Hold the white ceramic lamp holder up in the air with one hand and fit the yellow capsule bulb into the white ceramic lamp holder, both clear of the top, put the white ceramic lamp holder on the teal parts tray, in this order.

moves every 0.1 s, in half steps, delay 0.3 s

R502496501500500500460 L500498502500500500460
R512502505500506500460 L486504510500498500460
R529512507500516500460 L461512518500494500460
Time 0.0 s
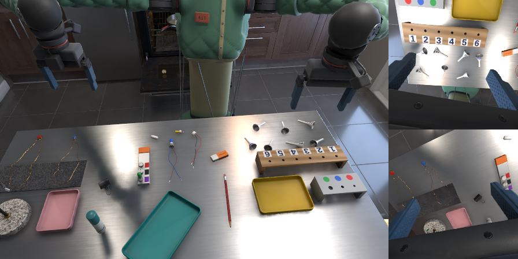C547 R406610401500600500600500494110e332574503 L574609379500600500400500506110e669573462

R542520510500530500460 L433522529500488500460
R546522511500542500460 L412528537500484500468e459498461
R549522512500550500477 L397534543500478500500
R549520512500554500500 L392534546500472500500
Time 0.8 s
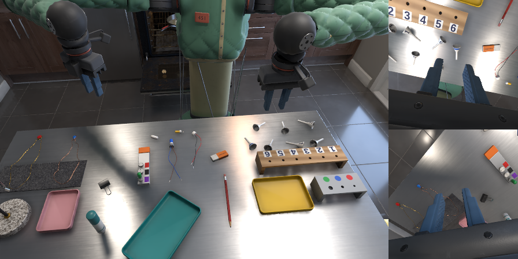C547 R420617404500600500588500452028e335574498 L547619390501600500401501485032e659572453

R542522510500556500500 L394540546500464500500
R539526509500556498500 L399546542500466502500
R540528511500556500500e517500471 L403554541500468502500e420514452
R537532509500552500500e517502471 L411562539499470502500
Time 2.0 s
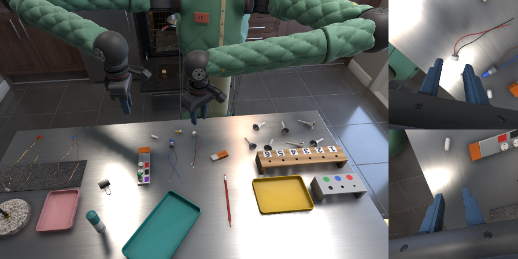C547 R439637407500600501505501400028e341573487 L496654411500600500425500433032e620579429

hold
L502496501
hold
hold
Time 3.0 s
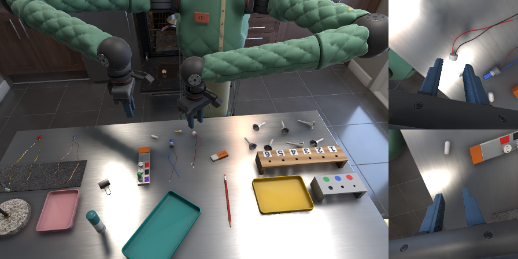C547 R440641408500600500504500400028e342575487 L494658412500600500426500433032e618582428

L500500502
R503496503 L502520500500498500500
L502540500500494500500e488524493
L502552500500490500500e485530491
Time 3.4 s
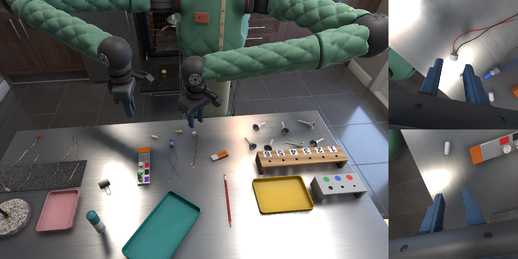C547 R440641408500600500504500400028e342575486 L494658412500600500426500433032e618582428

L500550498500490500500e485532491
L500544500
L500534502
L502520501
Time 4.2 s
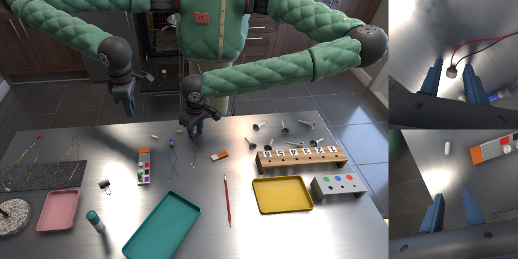C547 R441641408500600500504500400028e342575486 L494673411500600500430501428032e616589426

L500500502500498500500
hold
hold
L501498504500502500468
L501496504500504500500
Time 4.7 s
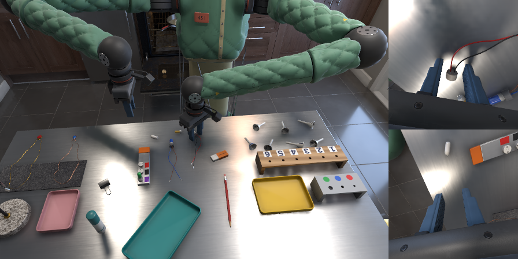C547 R441640408500600500504500400028e342575486 L494674411500600500431500428032e616590426

L499496504
hold
hold
L502492501
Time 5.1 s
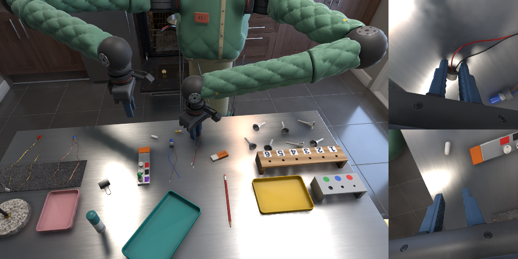C547 R440641408500600500504500400028e342575486 L494674411500600500430500429016e616590426

L502474501
L502452501
L502424501e501466504
L502402501499500502500e504454507
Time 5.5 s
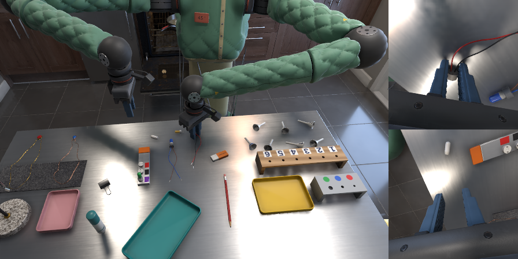C547 R441641408500600500504500400028e342575486 L494673411500600500430500429016e616590426

L497390497496504516500e524462514
R505498503 L492386485489506530500
R522504505 L489388464483508546500
R541510508e525498467 L483392442477510557500
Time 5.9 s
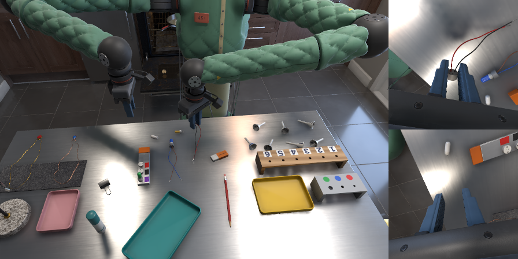C547 R440640408500600500504500400028e342575487 L494657411498600499429498429016e617582427

R561518511e536498454 L481408424475512564500
R572522515e541498448 L478422415474512567500
R577530518 L476432405470510568500
R575530518 L477438403469508566500e537588515
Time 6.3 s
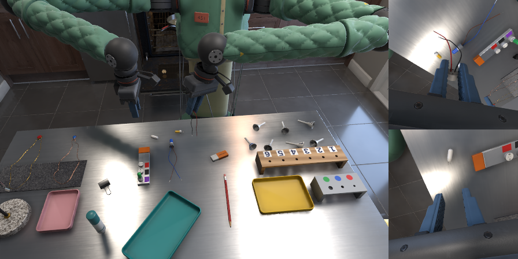C547 R446642409500600500504500400028e344574484 L490634402465593488431466436016e631580433

R575536518500500500500 L479438400469508564500
R568540516 L482438404469506557500
R557546512 L489448414475504548500
R546548511500500500500 L490454422479502538500e477574491
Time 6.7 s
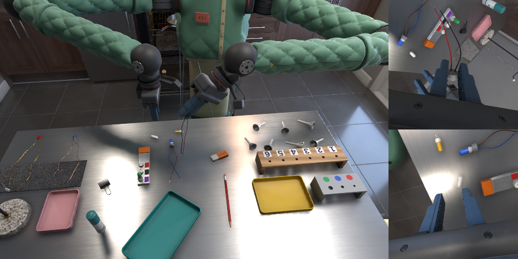C547 R462649412500600500504500400028e351574474 L485620382426563476452426452016e643595438

R534542510 L491464438486500526500e472554488
R525536510 L490468451490500519500e469538485
R520528507 L493478465e469530485
R514520505 L497482474
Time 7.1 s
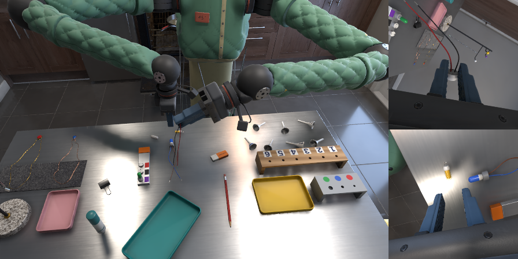C547 R473659414499600500503500400028e359577465 L483610364410533471477409467016e643610438

R507508502 L499488488
R503502503 L498496499
hold
hold
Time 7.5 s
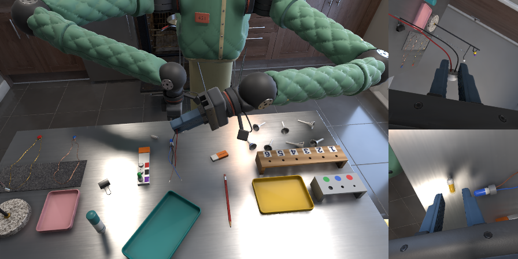C547 R477665415500600500503500400028e363580461 L482605356409527470482406469016e639614437

hold
hold
R500498502
R499498502 L499496504
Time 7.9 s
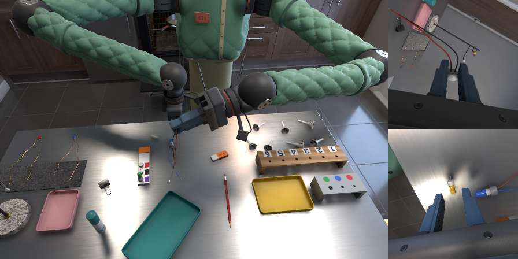C547 R477665415500600500503500400028e363580461 L481605356409527470482407469016e639614436

hold
hold
hold
hold
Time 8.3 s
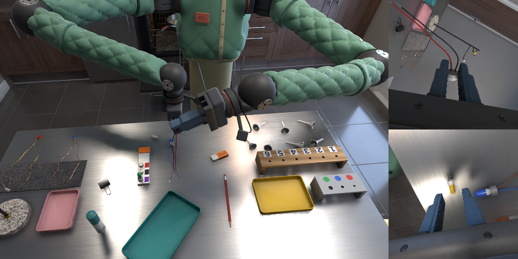C547 R477665415500600500503500400028e363580461 L481606356409527470482407469016e638614436

hold
hold
hold
hold
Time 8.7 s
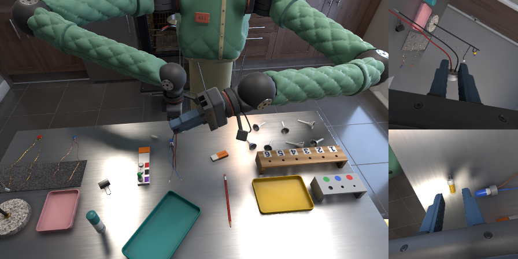C547 R477665415500600500503500400028e363580461 L481605356409527470482407469016e638614436

hold
hold
hold
hold
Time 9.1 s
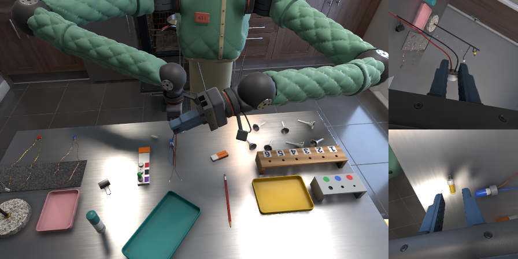C547 R477665415500600500503500400028e363580461 L481605356409527470482407469016e638614436

hold
hold
hold
hold
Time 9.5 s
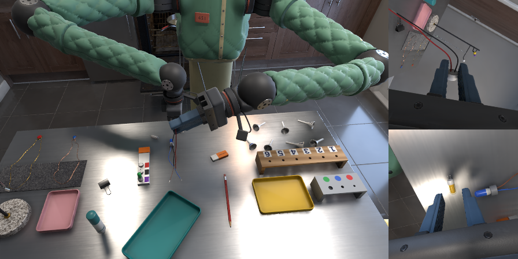C547 R477665415500600500503500400028e363580461 L481606356409527470482407469016e638614436

hold
R501514504
R501530504500502500500e506518490
R501532504e506518490
R500526502e508518490
R500518502
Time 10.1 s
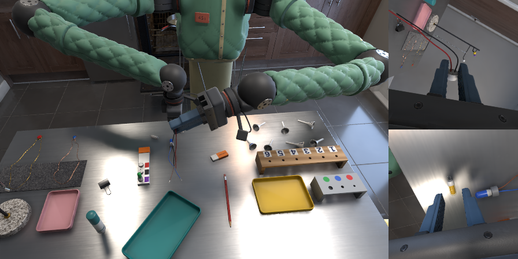C547 R477668415500600500503500400028e363581461 L481605356409527470482407469016e638614436

R500514502
hold
R500500502
hold
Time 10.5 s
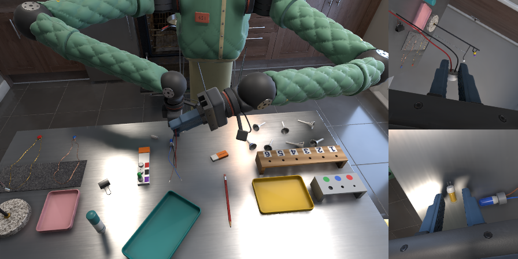C547 R476673415500600500503500400028e363583460 L481605356409527470482407469016e638613436

hold
R500498502500500500472
hold
hold
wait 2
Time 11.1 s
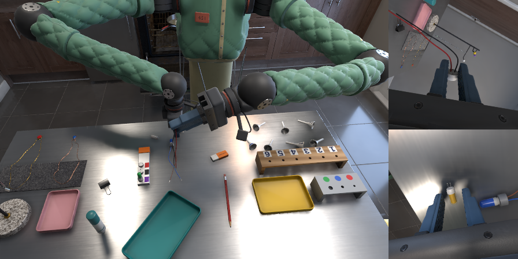C547 R476674415500600500503500400027e363584460 L481605356409527470482407469016e638614436

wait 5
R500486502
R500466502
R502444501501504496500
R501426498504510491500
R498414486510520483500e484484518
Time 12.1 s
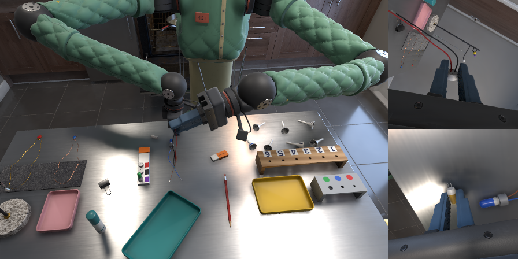C547 R476673415500600500503500400011e363584460 L481606356409527470482407469016e638614436

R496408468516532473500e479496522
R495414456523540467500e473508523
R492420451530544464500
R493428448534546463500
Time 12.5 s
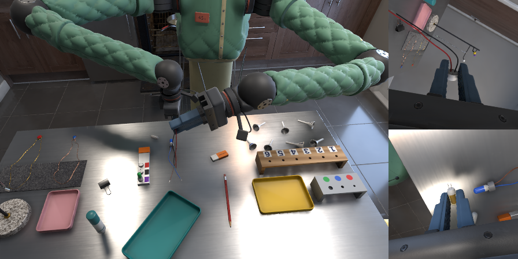C547 R476659414506600503495503400011e360579464 L481605357409527470482407469016e639614436

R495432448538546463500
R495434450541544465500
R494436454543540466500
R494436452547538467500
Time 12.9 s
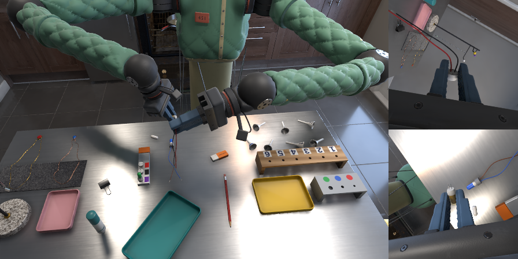C547 R475643404534593516469527409011e354582469 L481606356409527470482407469016e638614436

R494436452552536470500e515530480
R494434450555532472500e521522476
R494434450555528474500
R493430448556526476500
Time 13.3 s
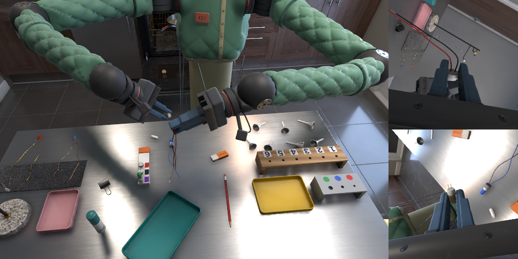C547 R473629393561574528456561435011e353588470 L481605356409527470482407469016e638614436

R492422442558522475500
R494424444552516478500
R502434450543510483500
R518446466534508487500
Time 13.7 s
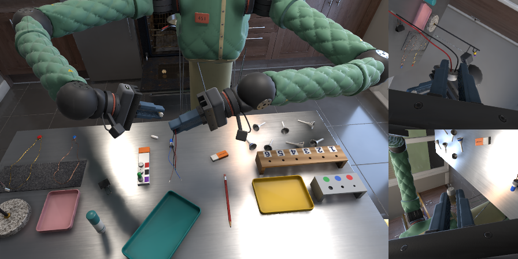C547 R471616381580547537460588475011e355591467 L481606356409527470482407469016e638614436

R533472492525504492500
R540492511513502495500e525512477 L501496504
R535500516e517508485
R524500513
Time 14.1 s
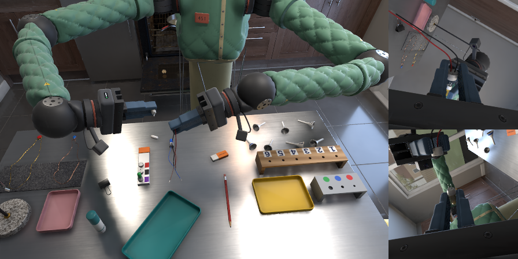C547 R471601370589521541473596510011e362594460 L481606356409527470482407469016e639614436

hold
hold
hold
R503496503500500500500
